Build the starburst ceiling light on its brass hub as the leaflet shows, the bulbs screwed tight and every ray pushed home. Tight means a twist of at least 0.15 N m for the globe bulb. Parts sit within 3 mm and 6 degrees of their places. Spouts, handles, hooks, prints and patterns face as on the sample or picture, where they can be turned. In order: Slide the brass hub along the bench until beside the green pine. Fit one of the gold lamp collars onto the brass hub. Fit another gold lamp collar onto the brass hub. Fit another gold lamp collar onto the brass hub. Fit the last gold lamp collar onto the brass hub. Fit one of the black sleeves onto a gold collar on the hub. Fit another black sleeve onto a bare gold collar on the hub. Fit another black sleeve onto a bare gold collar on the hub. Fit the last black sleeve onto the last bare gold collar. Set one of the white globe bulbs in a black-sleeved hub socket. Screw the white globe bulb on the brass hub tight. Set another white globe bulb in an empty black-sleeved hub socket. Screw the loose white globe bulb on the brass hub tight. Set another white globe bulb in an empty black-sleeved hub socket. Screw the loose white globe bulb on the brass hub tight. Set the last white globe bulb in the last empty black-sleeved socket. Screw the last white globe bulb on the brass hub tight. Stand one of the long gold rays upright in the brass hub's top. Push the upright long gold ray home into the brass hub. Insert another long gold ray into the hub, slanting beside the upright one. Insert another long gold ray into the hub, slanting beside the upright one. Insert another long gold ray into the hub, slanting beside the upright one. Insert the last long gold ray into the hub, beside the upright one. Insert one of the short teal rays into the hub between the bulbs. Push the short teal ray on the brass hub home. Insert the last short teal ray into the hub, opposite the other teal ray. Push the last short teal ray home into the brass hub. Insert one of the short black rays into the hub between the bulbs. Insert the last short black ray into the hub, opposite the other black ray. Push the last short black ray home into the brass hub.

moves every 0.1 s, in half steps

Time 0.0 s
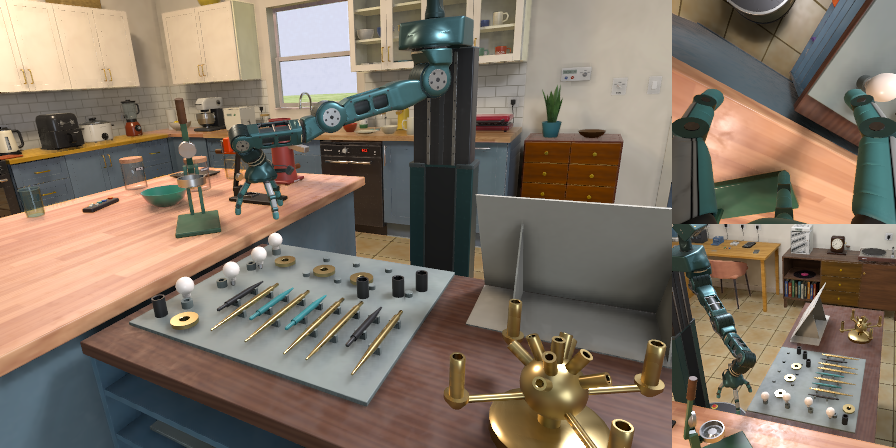C519 R440591580500600500453500412148t500416653i573542653m427542653e494523583

hold
R494500501499494503500t500506500i495497500m505497500
R484498504497484506500t500512500i490494500m510494500
R477490508498472508500t500511500i490494500m510494500
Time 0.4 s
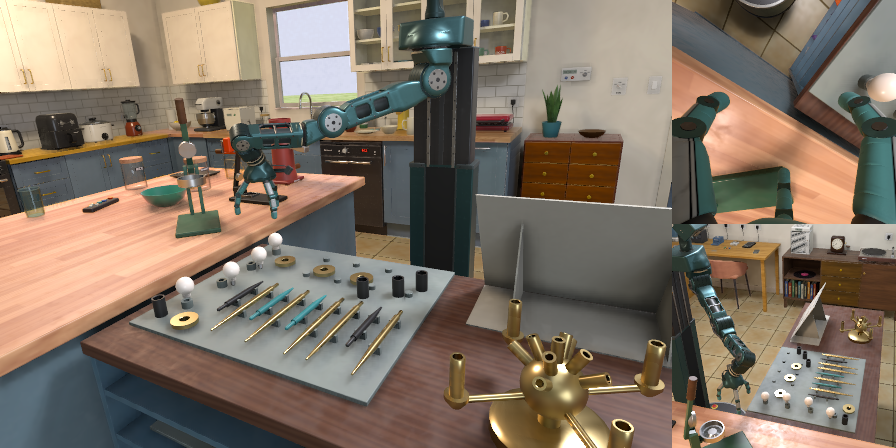C519 R438591581498600499458498409138t500423653i567539653m433539653e495527583

R477474517498460508500t500508500i491495500m509495500
R489460525500450504500t500506500i491495500m509495500
R504452532505446497500t500505500i491495500m509495500
R524470535509448488500t500506500i491495500m509495500
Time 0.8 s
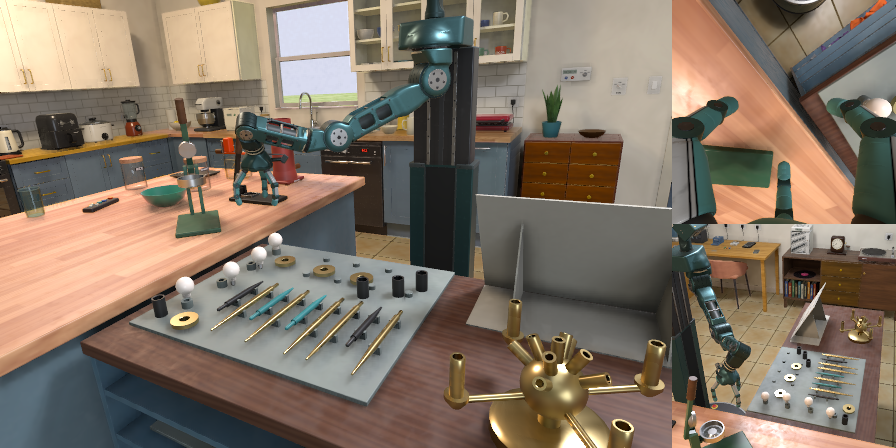C519 R436582586497600499495499400111t500433653i554531653m446531653e499538586

R542506534513450479500t500507500i491495500m509495500
R544540530514452476500t500508500i490494500m510494500
R530554525516456480500t500508500i490494500m510494500
R516550521515462485500t500508500i490494500m510494500
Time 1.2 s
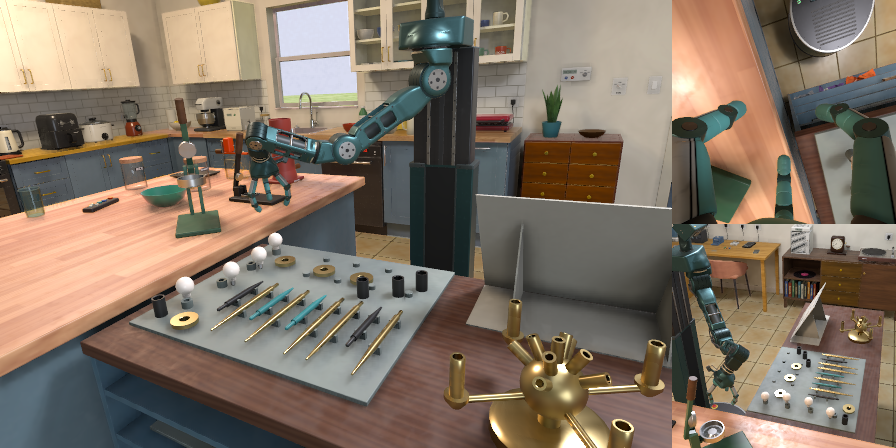C519 R444591593511599511529507405086t500443653i542524653m458524653e505548587

R509534516511472491500t500508500i490494500m510494500
R503516510507482496500t500508500i489494500m511494500
R502504503t500510500i489494500m511494500
Rt500512500i495497500m505497500
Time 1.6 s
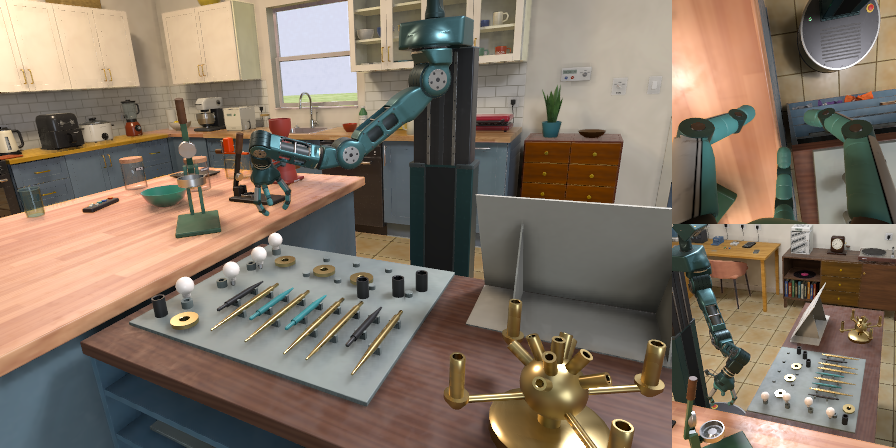C519 R445594595512598516540510409059t500455653i530517653m470517653e507552587

Rt500512500i496498500m504498500
Rt500506499i497498499m503498499
Rt500510496i485491494m515491494
Rt500504500i499500500m501500500
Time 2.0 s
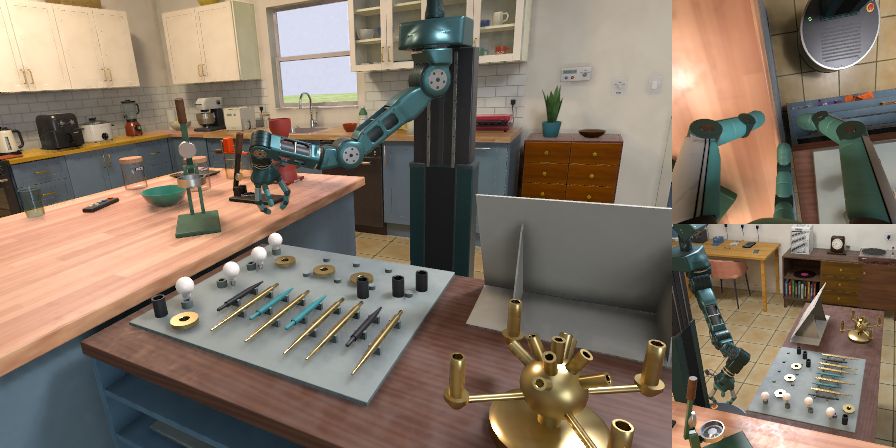C519 R445594595512598516539510409037t500468651i521512650m479512650e507552587

R500494500t500505500i495497499m505497499e497492499
R500480500t500500501i507504502m493504502e497478499
R500462500e499462498
R500450500t500499501e499454498
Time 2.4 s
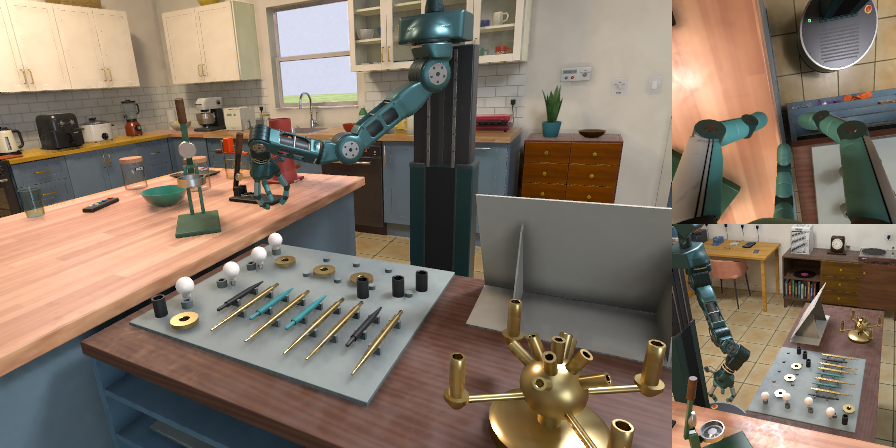C519 R445588595512598516539510409044t500469652i526515652m474515652e507548587

R500444500e497452499
R500450500e497454499
R500454500e500456500
R500458500e500458500
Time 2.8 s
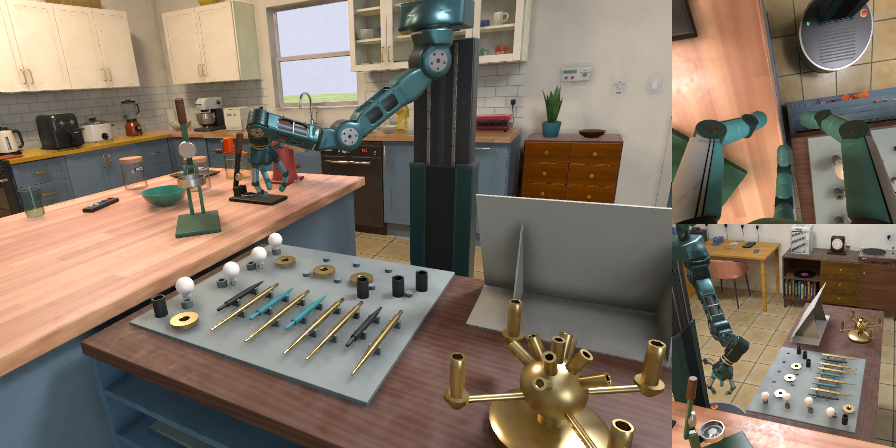C519 R445577595512598516539510409046t500468653i527516652m473516652e507538587

R500460500e500458500
R503464501e500458500
R503474501e503464501
R500490500e500482500
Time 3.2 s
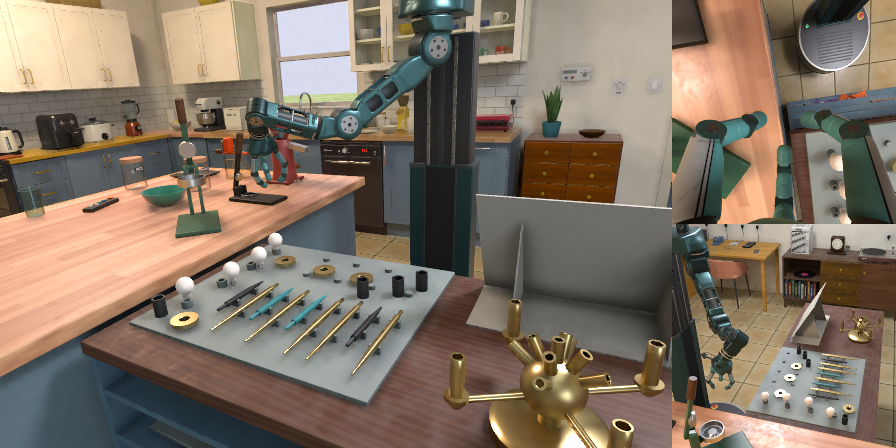C519 R445571595512598516539510409046t500468653i527516652m473516652e507529587

hold
hold
hold
hold
B500500501
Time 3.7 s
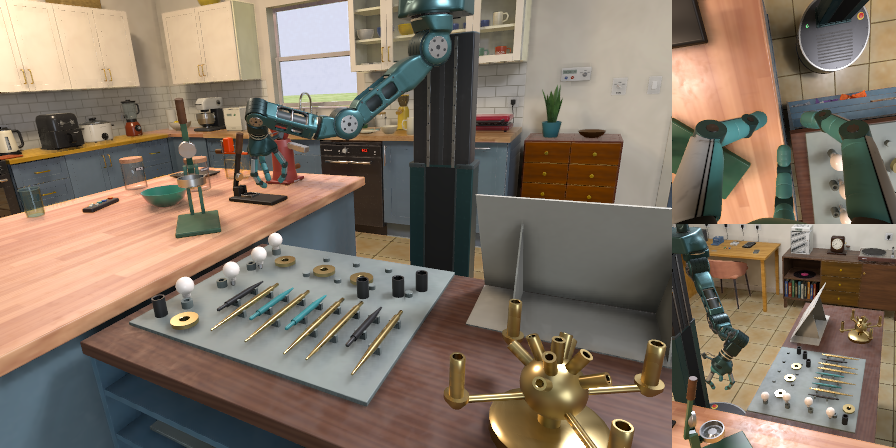C519 R445571595512598516539510409046t500468653i527516652m473516652e507529587

B500500508
B500500520
R501500497 B500500534
B500500545
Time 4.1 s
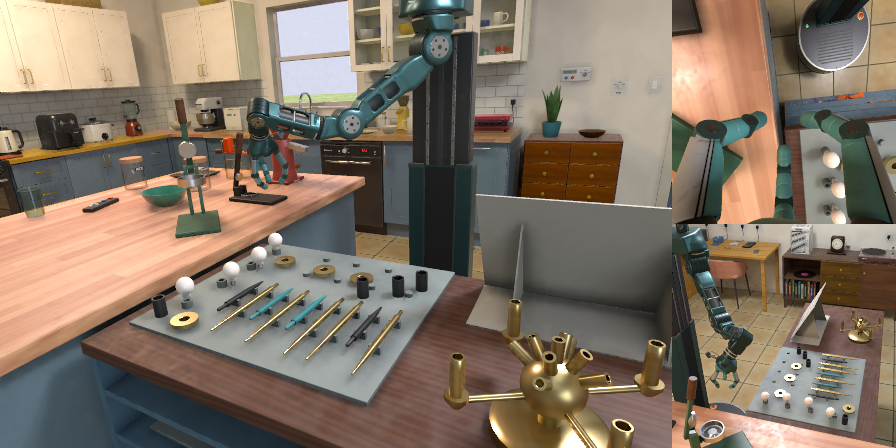C519 R446571588512598517544510411046t500468653i527516652m473516652e509529583

B500500555
R503498497 B500500564
B500500571
B500500576
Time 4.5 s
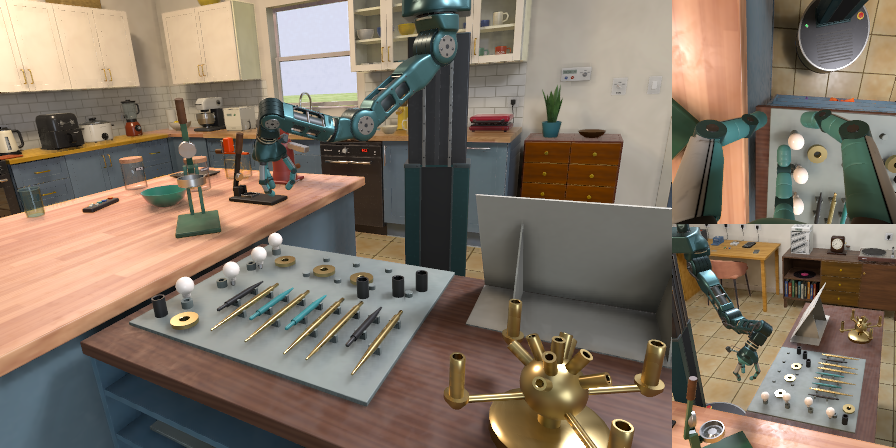C519 R455571563508598519559510420046t500468653i527516652m473516652e518529570

B500500578
B500500579
B500500578
B500500575
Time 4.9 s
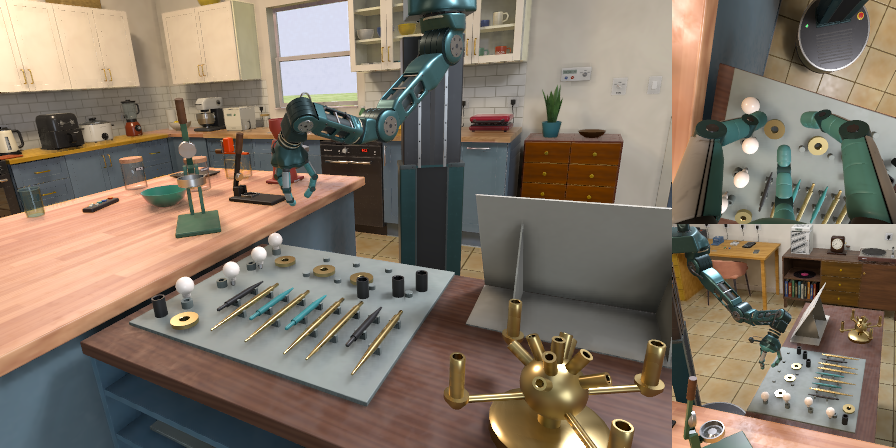C519 R473571535504598520576510436046t500468653i527516652m473516652e532529556

B500500569
B500500561
B500500552
B500500542
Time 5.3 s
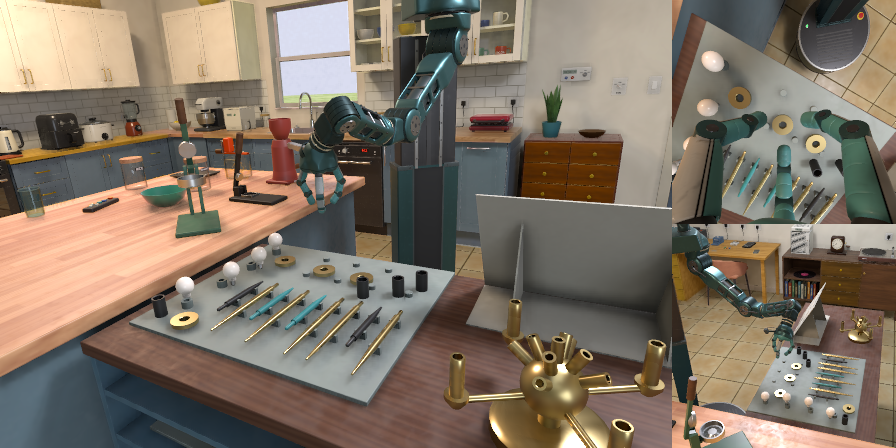C519 R491571517500598521587510451046t500468653i527516652m473516652e545529548

R498500502 B500500530
B500500517
R497500504 B503500506
B514500500
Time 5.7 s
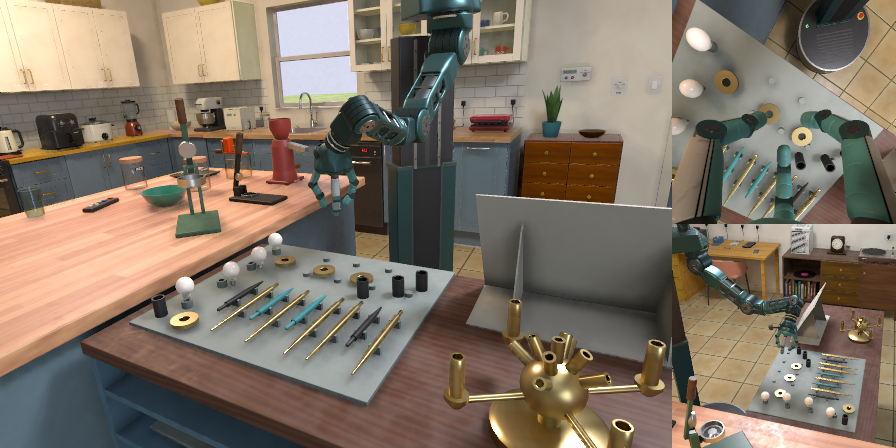C519 R497571511499598520589510456046t500468653i527516652m473516652e550529546

B529500499
B543500499
B549500500
B547500500
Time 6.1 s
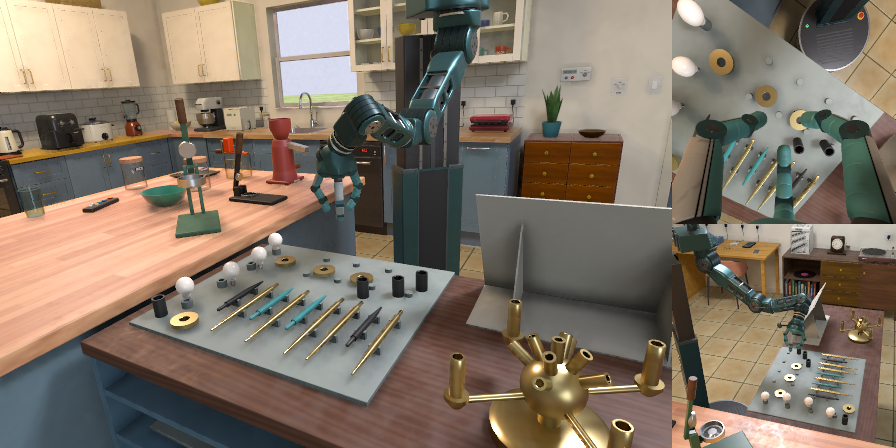C519 R500570500499598520589510456046t500468653i527516652m473516652e553529531

B536500500
R496496509500500500500 B519500500
hold
R496494518 B500500500
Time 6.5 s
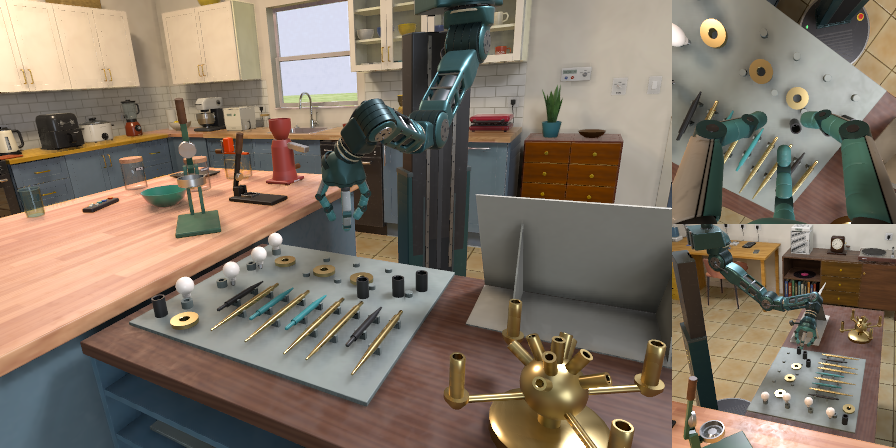C519 R503571485499598522589511456046t500468653i527516652m473516652e555529520

hold
B503500500
B505500500
B506500500
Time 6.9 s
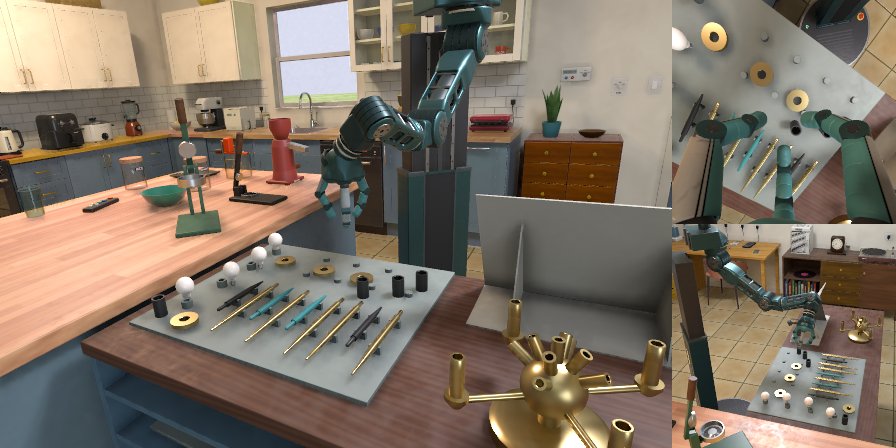C519 R503571486499598521589510456046t500468653i527516652m473516652e555529520

B506500500
B507500500
B508500500
B509500500
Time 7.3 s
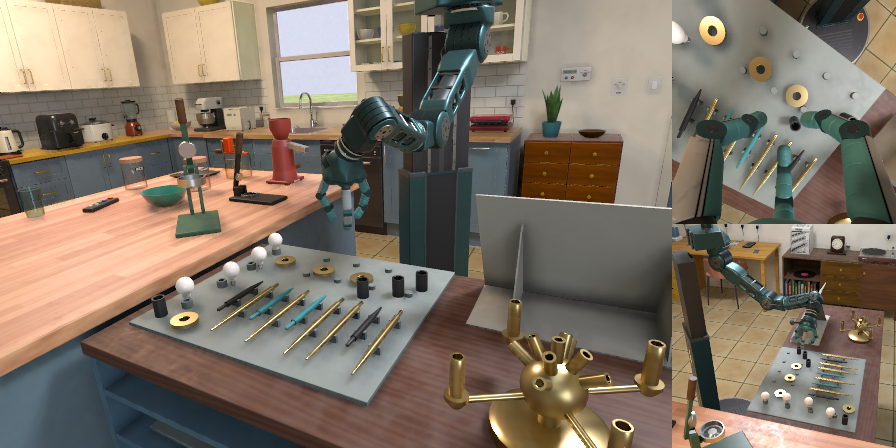C519 R503571483499598521589510456046t500468653i527516652m473516652e556529517

B510500500
B510500501
B510500501
B510500500
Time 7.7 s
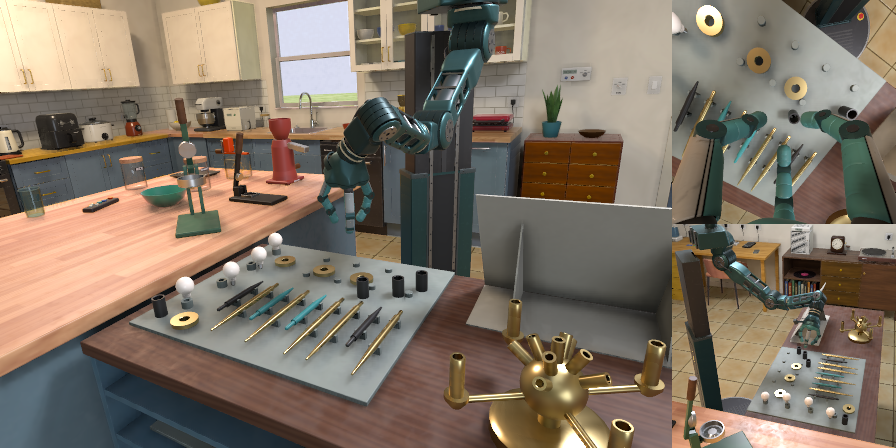C519 R505571478499598521589511457046t500468653i527516652m473516652e557529513

B511500500
B511500500
B511500500
B511500500
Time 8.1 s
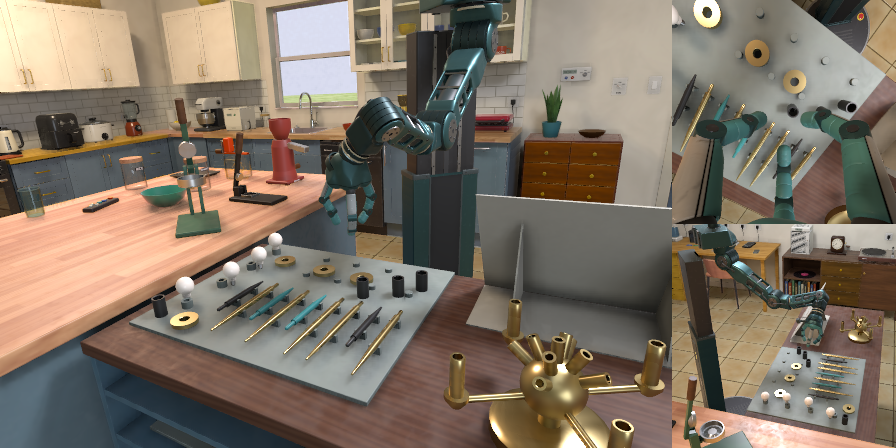C519 R506571474499598521589510456046t500468653i527516652m473516652e558529508

B511500500
B511500500
B510500500
B509500500
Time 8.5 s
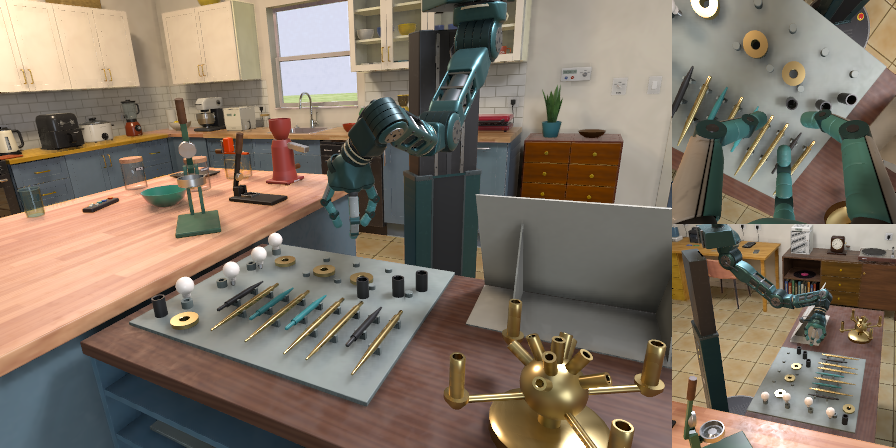C519 R507571470499598521589510456046t500468653i527516652m473516652e559529504

B509500500
B509500500
B508500500
B507500500
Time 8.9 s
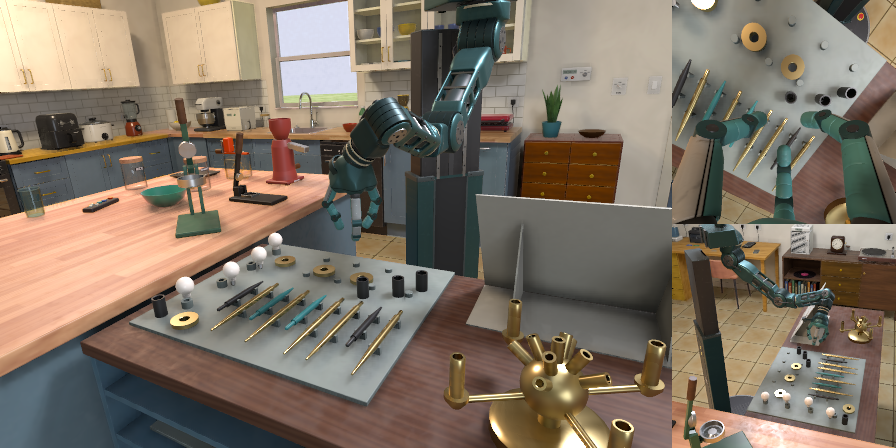C519 R508571466499598521589510456046t500468653i527516652m473516652e560529500

B506500500
B505500500
B503500500
B503500500
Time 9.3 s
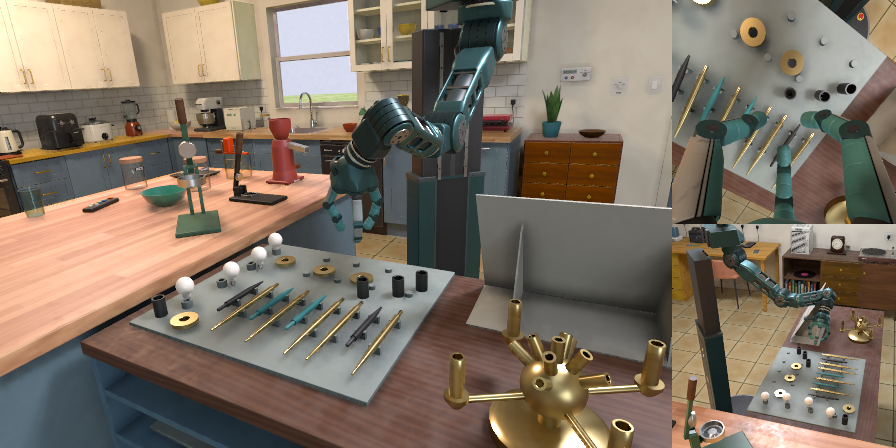C519 R508571464499598521589510456046t500468653i527516652m473516652e560529498

hold
hold
hold
B501500500
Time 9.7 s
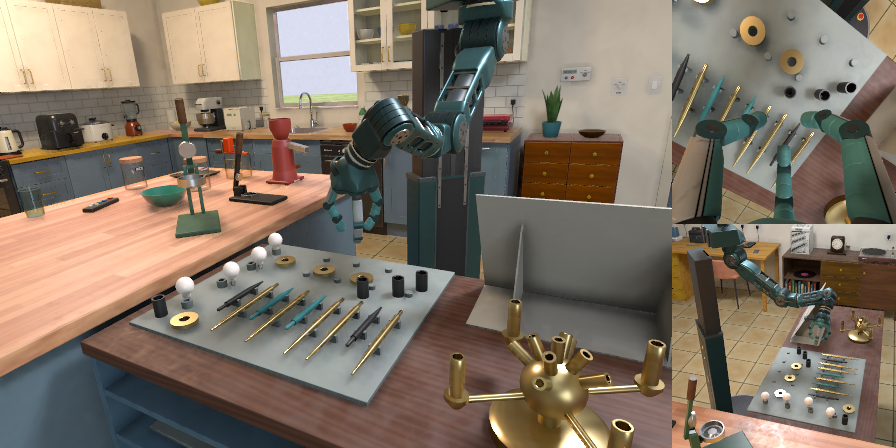C519 R508571463499598521589510456046t500468653i527516652m473516652e560529498

hold
B503500500
B503500500
B504500500
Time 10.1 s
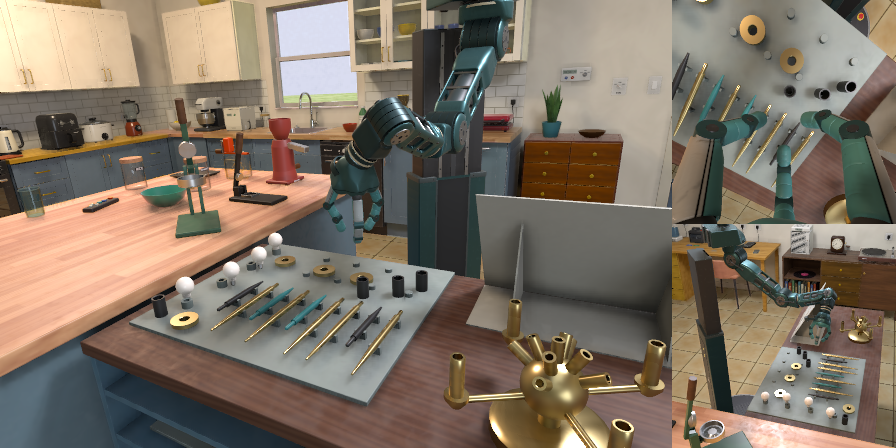C519 R508571463499598521589510456046t500468653i527516652m473516652e561529497

B504500500
B505500500
B505500500
B505500500
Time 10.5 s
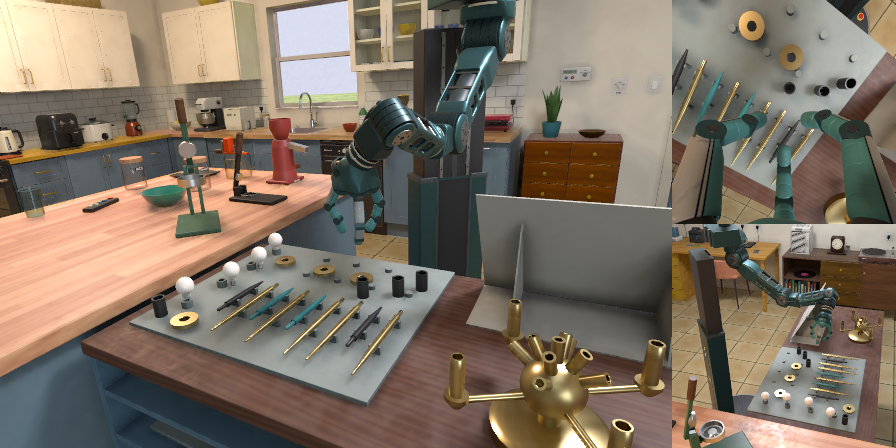C519 R509571461499598521589510456046t500468653i527516652m473516652e561529495

B505500500
B506500500
B506500500
B505500500
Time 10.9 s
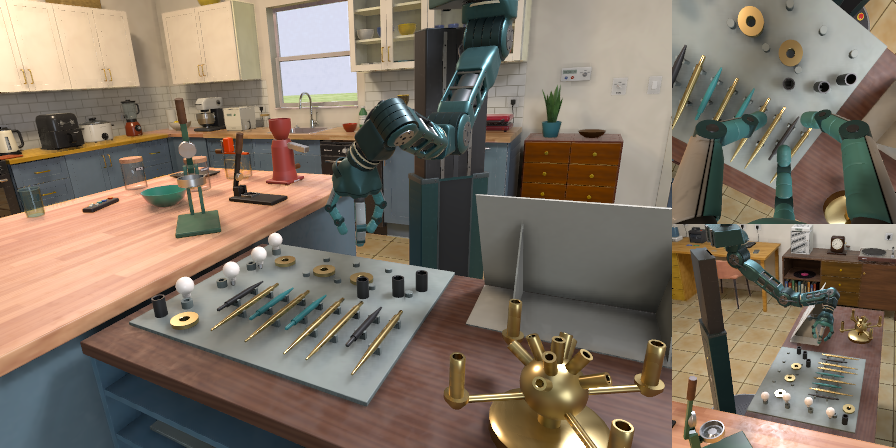C519 R509571458499598521589510456046t500468653i527516652m473516652e562529493

B504500500
B504500500
B504500500
B503500500
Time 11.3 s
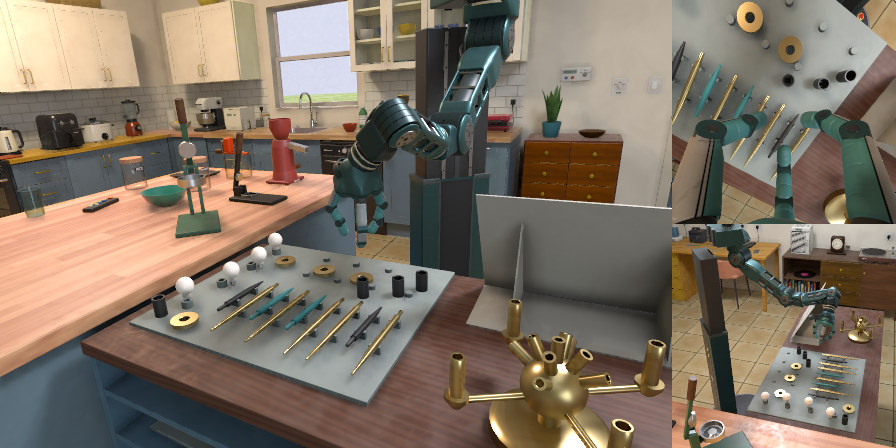C519 R510571457499598521589510456046t500468653i527516652m473516652e562529491

B503500500
hold
hold
B500500499
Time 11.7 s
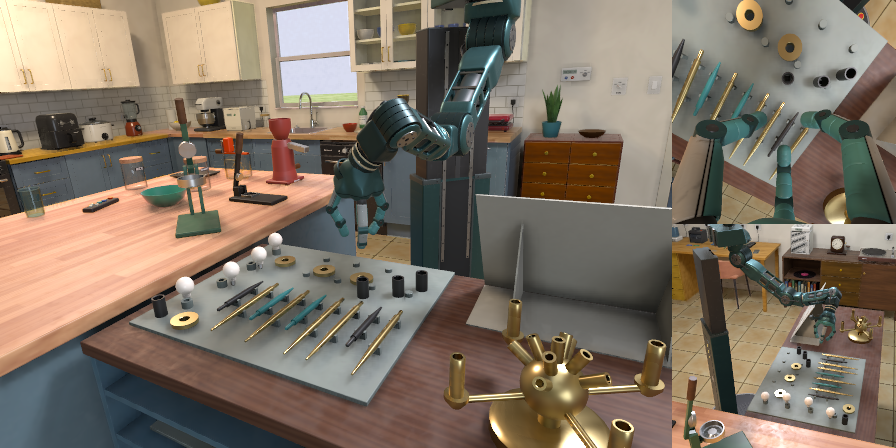C519 R510571456499598521589511456046t500468653i527516652m473516652e562529490

B500500493
B500500482
B500500469
R498500502 B500500457
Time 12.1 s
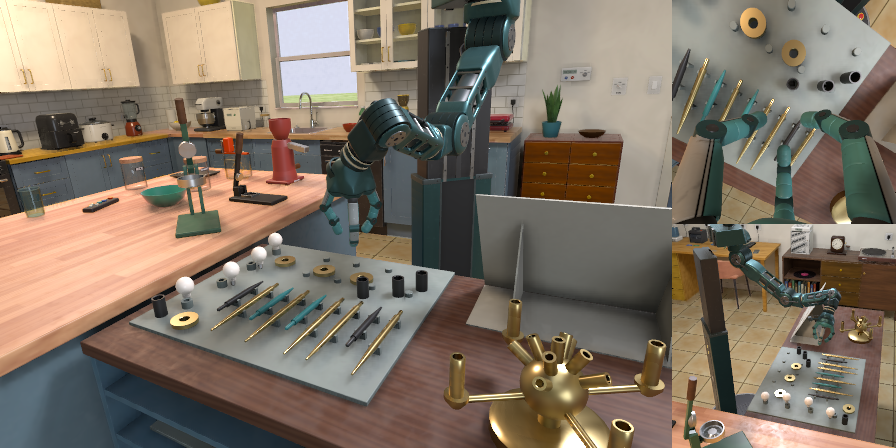C519 R505571460499598521587511452046t500468653i527516652m473516652e559529492

B500500446
B500500437
R498500502 B500500431
B500500426
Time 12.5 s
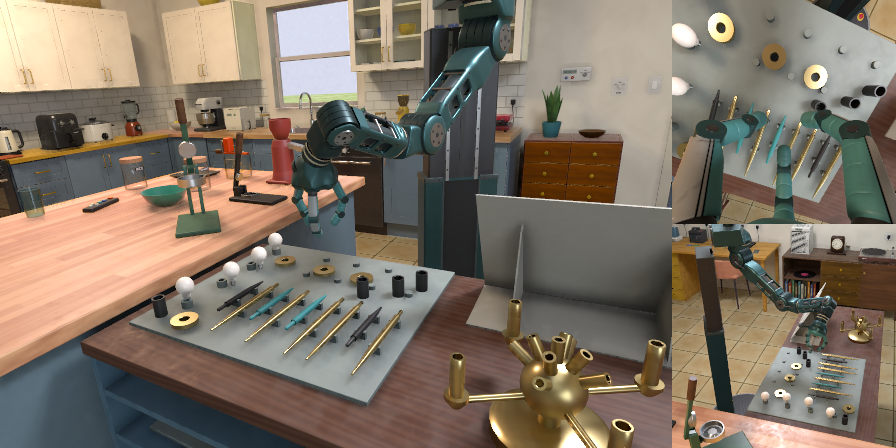C519 R487571478503598521578510438046t500468653i527516652m473516652e546529500

B500500422
B500500420
B500500421
R500500502 B500500423
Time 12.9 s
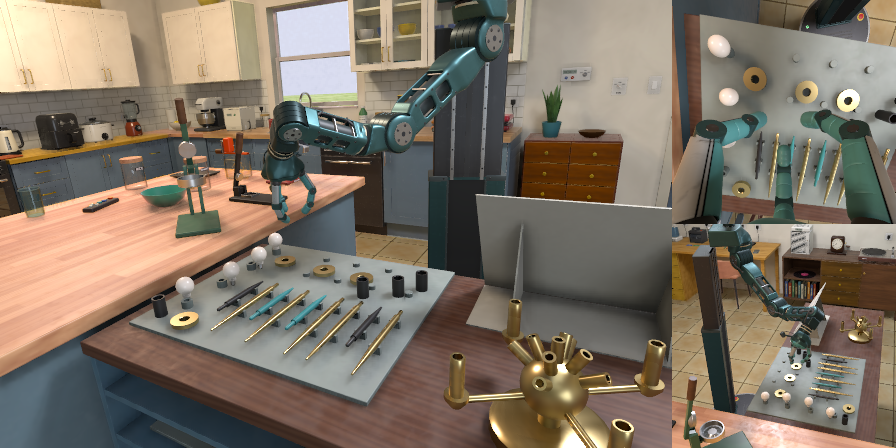C519 R469571505508598519561510422046t500468653i527516652m473516652e531529513

B500500428
B500500434
B500500443
R501500497 B500500453
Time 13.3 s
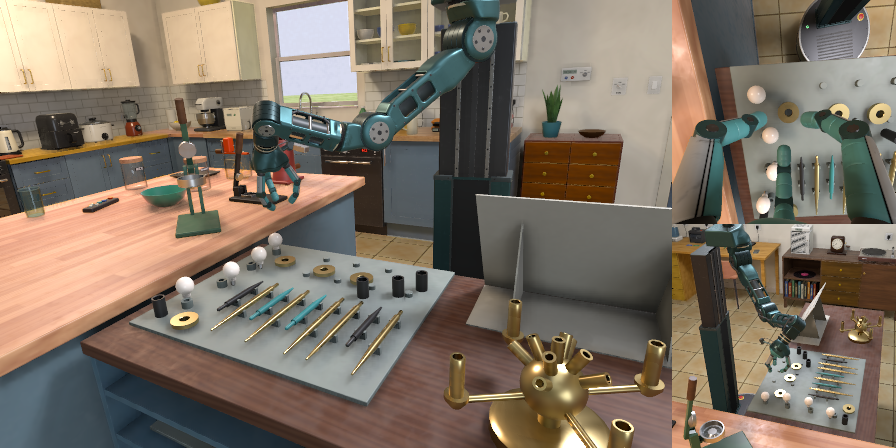C519 R459571532512598517545510411046t500468653i527516652m473516652e522529527

B500500464
B500500476
R501498497 B500500488
R501498495
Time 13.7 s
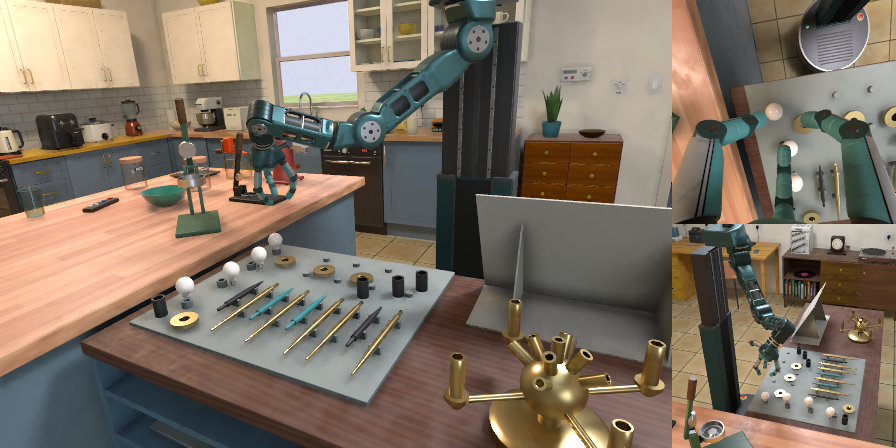C519 R457571543513598516538510408046t500468653i527516652m473516652e519529533

hold
hold
hold
hold
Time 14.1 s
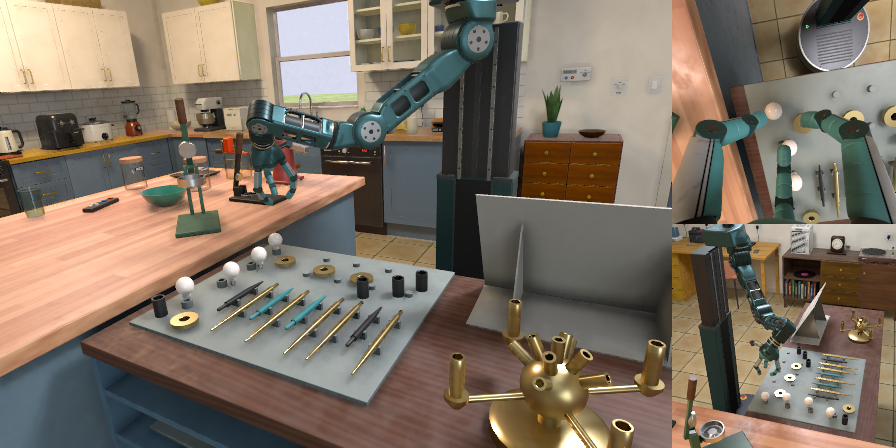C519 R457571542513598516538510408046t500468653i527516652m473516652e519529533

hold
B502500500
B504500500
B506500500
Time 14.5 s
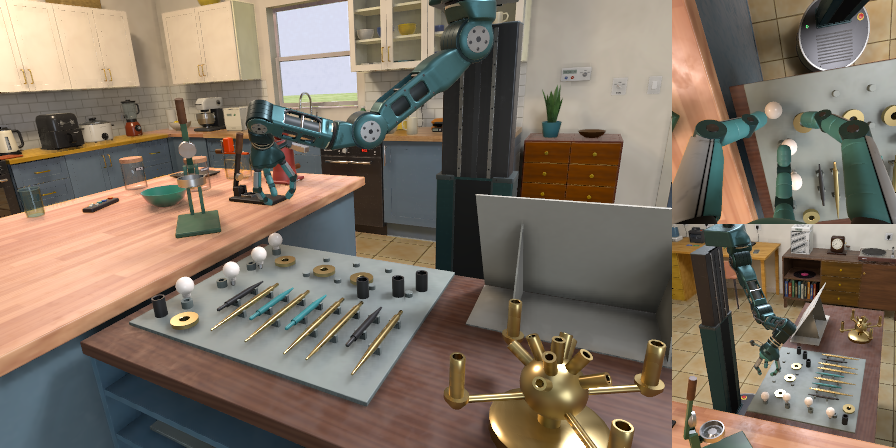C519 R457571541513598516538510408046t500468653i527516652m473516652e519529532

B508500499
B509500499
B510500500
B510500500
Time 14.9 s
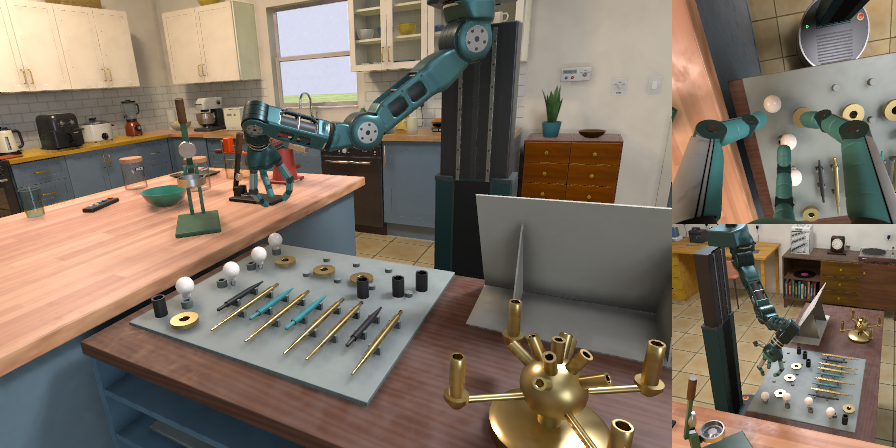C519 R455571538513598516538510408046t500468653i527516652m473516652e517529529

B509500500
B507500500
B506500500
hold
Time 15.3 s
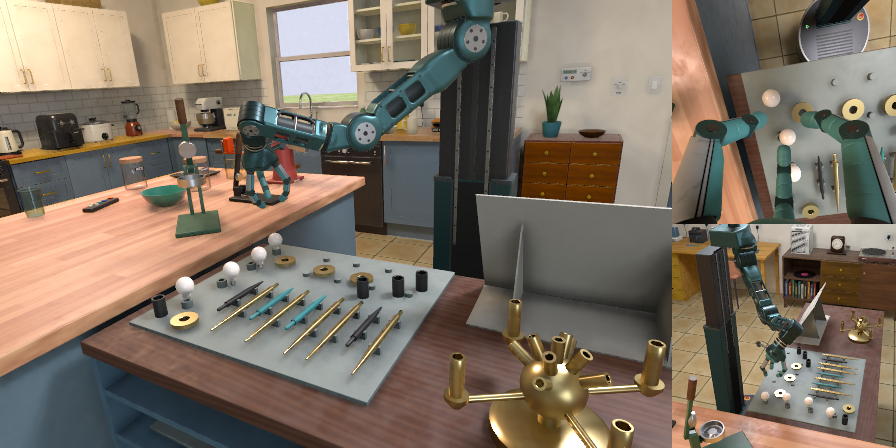C519 R453571535513598516538510408046t500468653i527516652m473516652e515529526

B502500500
hold
hold
B501500500
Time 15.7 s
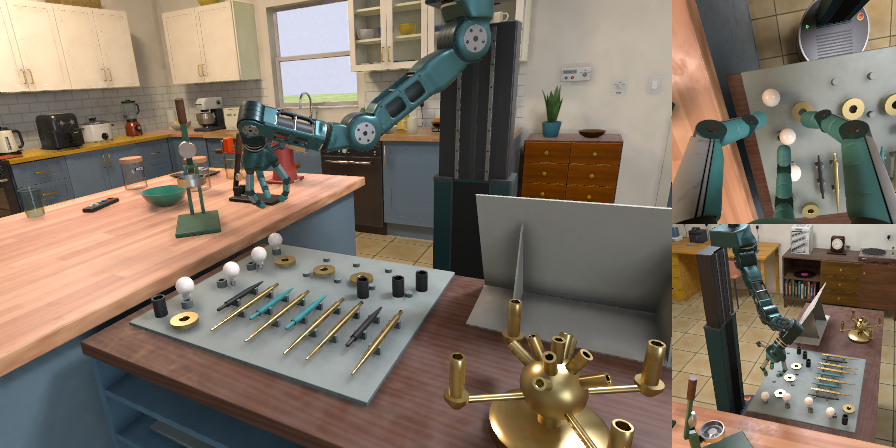C519 R453571535513598516537510408046t500468653i527516652m473516652e515529525

hold
B502500500
B503500500
B504500500
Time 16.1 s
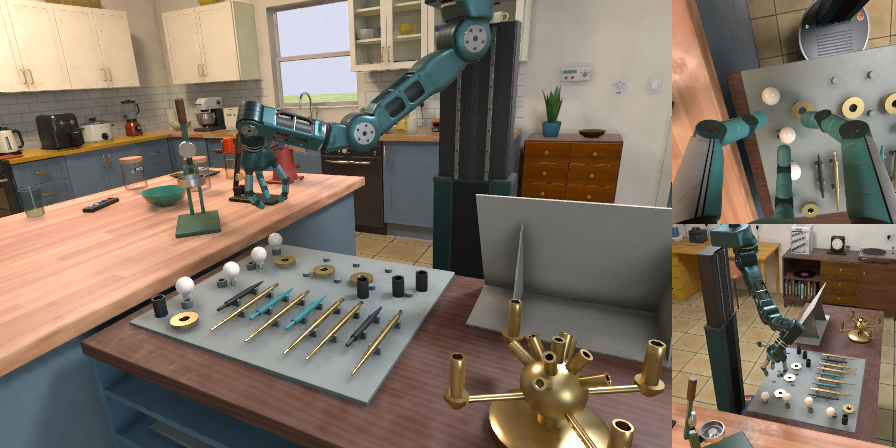C519 R453571534513598516538510408046t500468653i527516652m473516652e515529525

B504500500
B504500500
B504500500
B504500500
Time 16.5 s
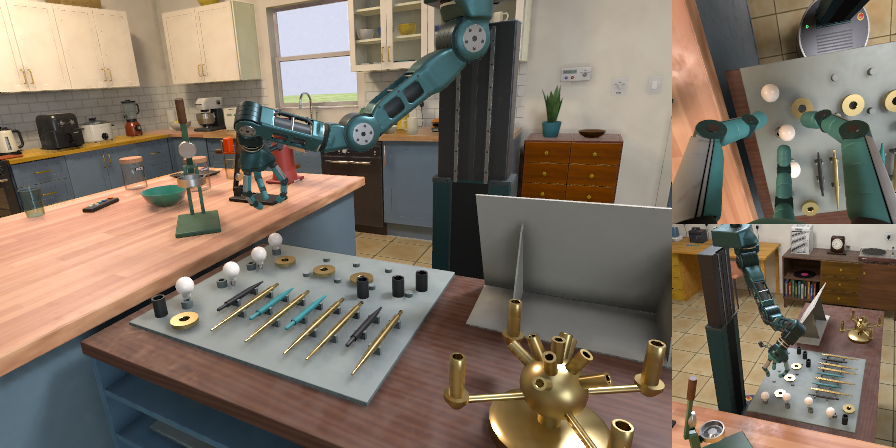C519 R452571532513598516538510408046t500468653i527516652m473516652e514529523

B504500500
B505500500
B505500500
B506500500
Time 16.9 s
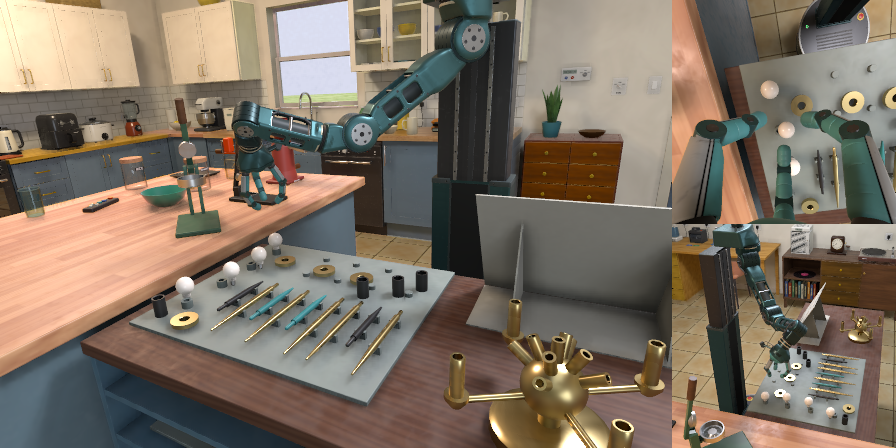C519 R451571531513598516538510408046t500468653i527516652m473516652e513529522

B506500500
B506500500
B505500500
B505500500
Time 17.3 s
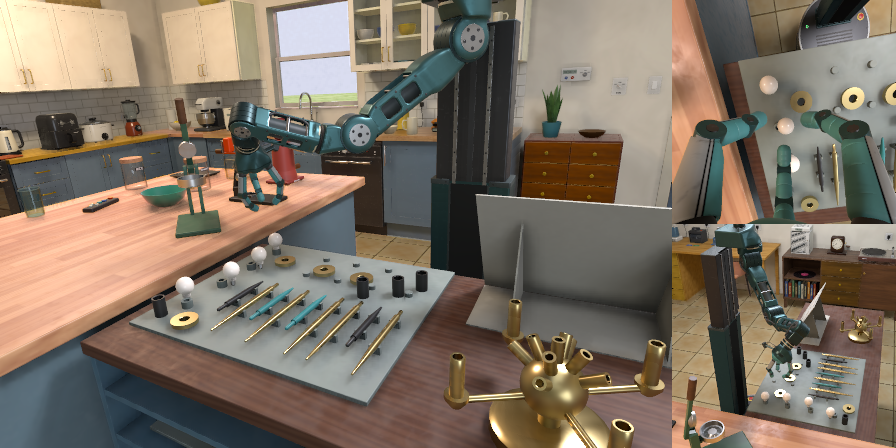C519 R450571529513598516538510408046t500468653i527516652m473516652e512529519

B505500499
B505500499
B505500500
B505500500
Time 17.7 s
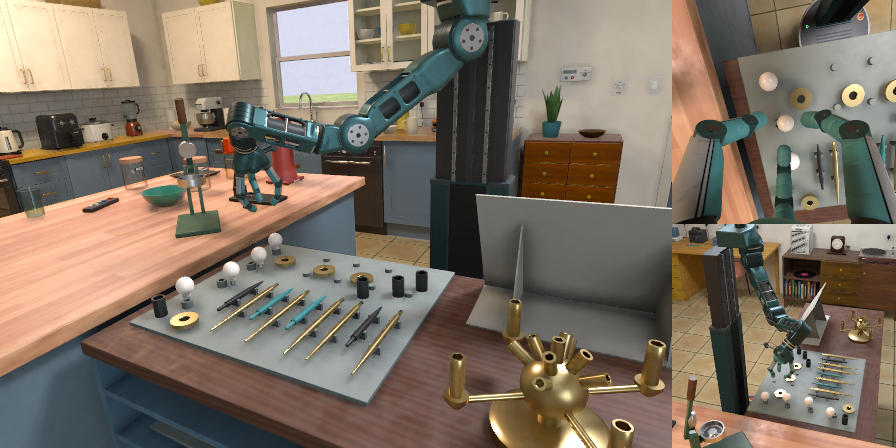C519 R449571527513598516537510408046t500468653i527516652m473516652e511529518

B505500500
B505500500
B505500500
B504500500
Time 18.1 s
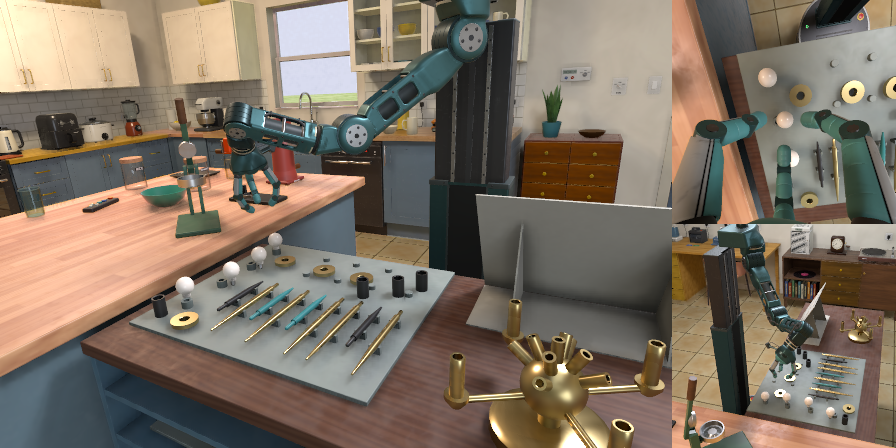C519 R448571525513598516537510408046t500468653i527516652m473516652e510529516

B503500500
B503500500
B503500500
hold
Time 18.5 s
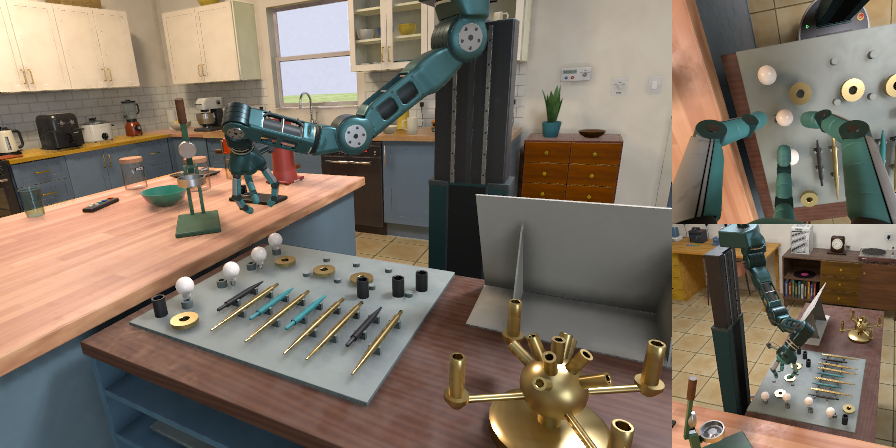C519 R447571524513598516537510408046t500468653i527516652m473516652e509529515

B502500500
hold
hold
hold
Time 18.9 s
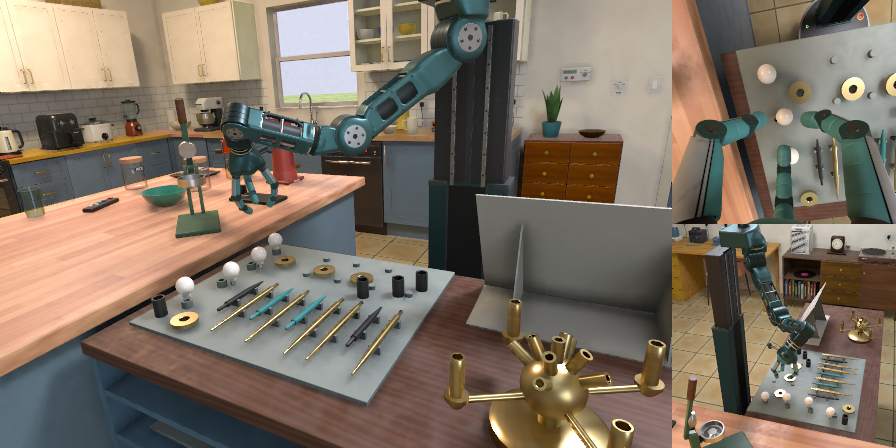C519 R447571524513598516537510408046t500468653i527516652m473516652e509529514

hold
hold
hold
R510498482500494500500t500504500i497498501m503498501
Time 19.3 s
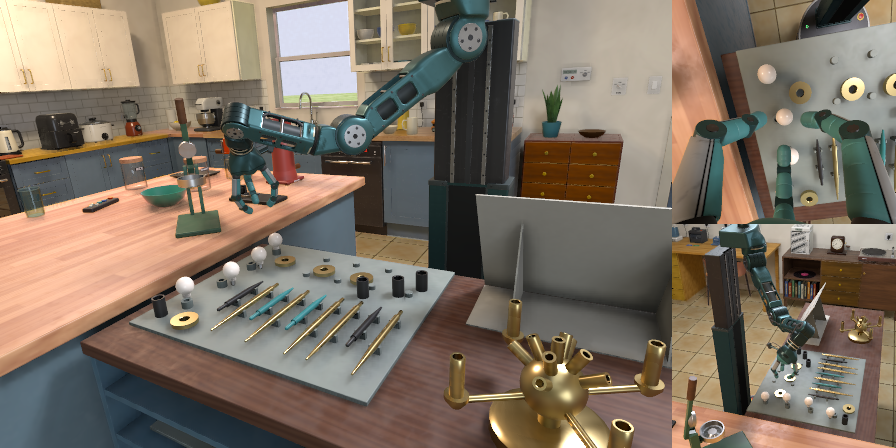C519 R447571524513598516537510408046t500468653i527516652m473516652e509529514

R524498463500488500500t500509497i490494497m510494497
R539496440501482502500t500502500i499499500m501499500
R549494425501478502500t500505499i494496498m506496498
R557492416501474502500t500514495i484491492m516491492
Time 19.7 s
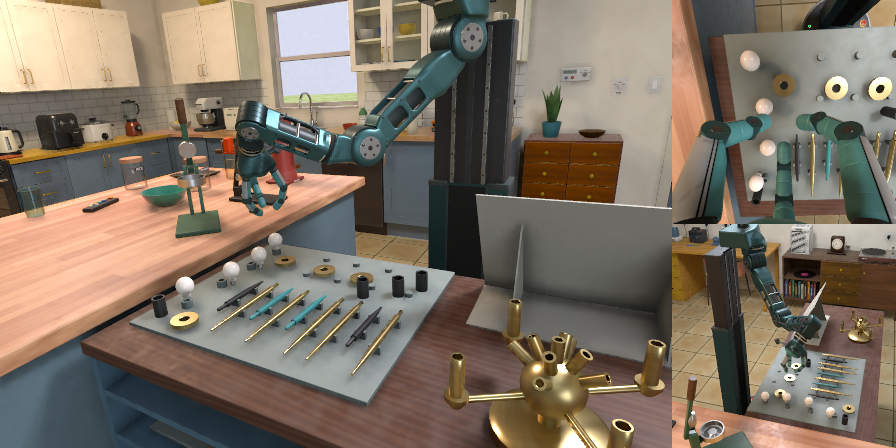C519 R455570510509598518550511414031t500476651i520512651m480512651e516535509

R561492411501470502500t500499501i502501501m498501501
R563492410501470502500
R564494412500470500500t500491503
R564494412500470500500
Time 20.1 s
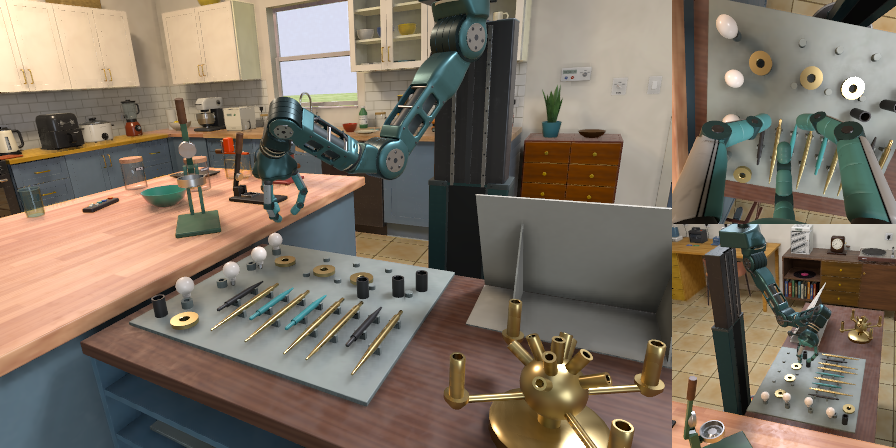C519 R469568492503598520568513428036t500473652i523513652m477513652e527542501

R564494412501468502500
R564494412501468502500
R565494413499470503500
R568494414499470503500
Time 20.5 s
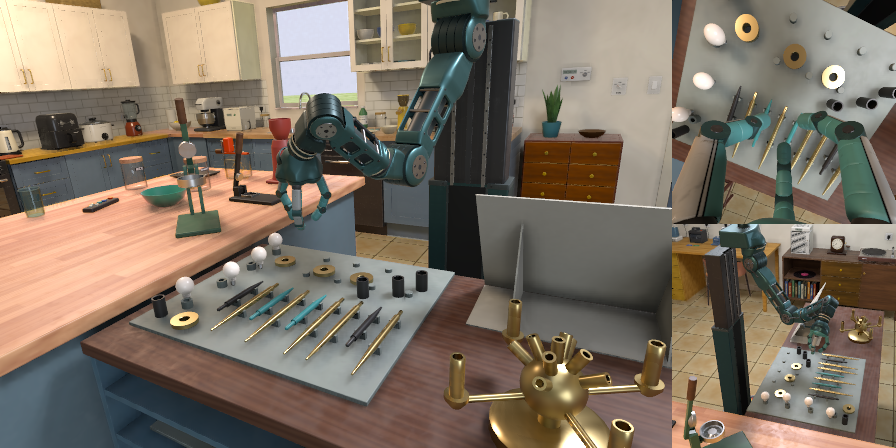C519 R480567475497598521581515443038t500473652i523514652m476514652e537545493

R569494416501470502500
R569494416500470500500
R567492417500472500500
R567490417499472498500
